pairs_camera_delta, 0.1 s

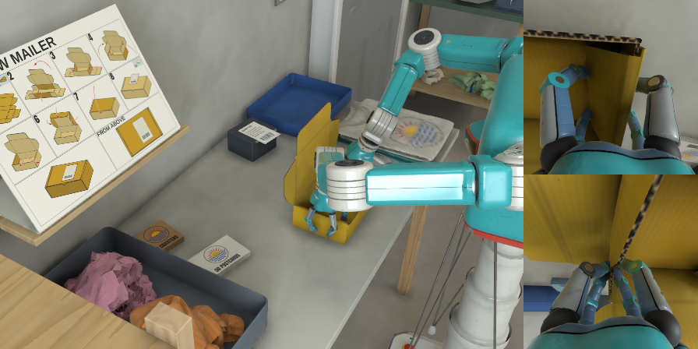R 249 2 1734, -36 66 66, -88 0 -48, 0, tips 0 -6 123, 9 0 122, 0 7 122, -8 0 122. L 169 139 1574, 1 81 58, 32 55 -77, 71, tips 0 31 123, 46 0 123, 0 -53 123, -27 0 122. Base. Camera 1868, 1 -81 -59

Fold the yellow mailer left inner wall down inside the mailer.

R: position x=+0 y=+1 z=+1 rotation rx=+0.0 ry=+0.0 rz=+0.1 thumb thumb_x=+0 thumb_y=+23 thumb_z=-18 index index_x=-30 index_y=+0 index_z=-25 middle middle_x=+0 middle_y=-31 middle_z=-27 ring ring_x=+30 ring_y=-1 ring_z=-25 | L: position x=+0 y=+0 z=+1 grip=-64 thumb thumb_x=+0 thumb_y=-25 thumb_z=-12 index index_x=-38 index_y=+0 index_z=-13 middle middle_x=+0 middle_y=+42 middle_z=-9 ring ring_x=+35 ring_y=+0 ring_z=-21 | base forward=+0 left=+0 turn_left=+0.0
